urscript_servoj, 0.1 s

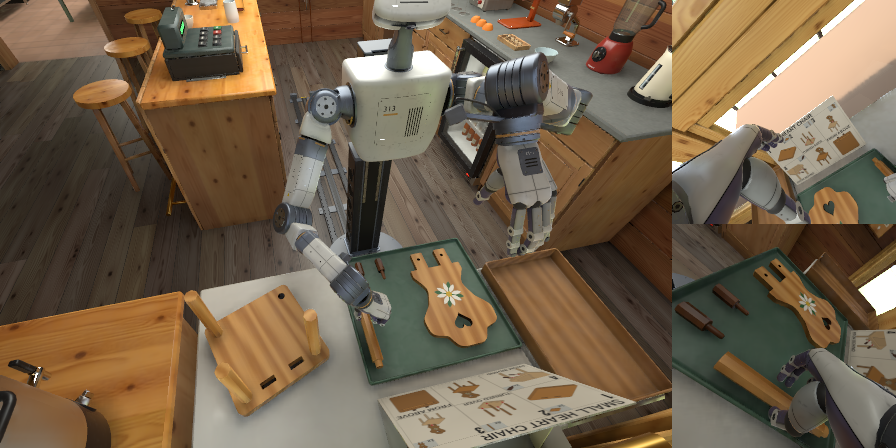R joints 34 26 -26 85 59 -94 -66, 547 -206 51, 5 -21 -98, 0 98 -21, 36, tips 15 21 124, 24 72 125, 6 72 125, -10 40 66, -21 39 59. L joints 108 6 -70 68 65 -98 57, 624 -30 501, 0 0 -100, -100 0 0, 96, tips 15 12 123, 21 -106 124, 4 -106 125, -13 -107 122, -28 -104 102. Torso joints 719. Base. Camera 913 -380 916, -64 14 -76, 22 97 -1
servoj([0.5888, 0.4594, -0.4460, 1.4758, 1.0302, -1.6328, -1.1596]) # right
rq_move(160) # right
set_thumb([0.015, 0.021, 0.124]) # right
set_index([0.024, 0.072, 0.125]) # right
set_middle([0.006, 0.072, 0.125]) # right
set_ring([-0.010, 0.040, 0.066]) # right
set_little([-0.021, 0.039, 0.059]) # right
servoj([1.8840, 0.1017, -1.2228, 1.1817, 1.1430, -1.7178, 0.9906]) # left
rq_move(0) # left
set_thumb([0.015, 0.012, 0.123]) # left
set_index([0.021, -0.106, 0.124]) # left
set_middle([0.004, -0.106, 0.125]) # left
set_ring([-0.013, -0.107, 0.122]) # left
set_little([-0.028, -0.104, 0.102]) # left
set_torso([0.719])
set_base([0.000, 0.000, 0.0000])

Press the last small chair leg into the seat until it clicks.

servoj([0.5720, 0.4551, -0.4568, 1.4476, 1.0146, -1.5953, -1.1865]) # right
set_thumb([0.016, 0.021, 0.124]) # right
set_ring([-0.010, 0.040, 0.065]) # right
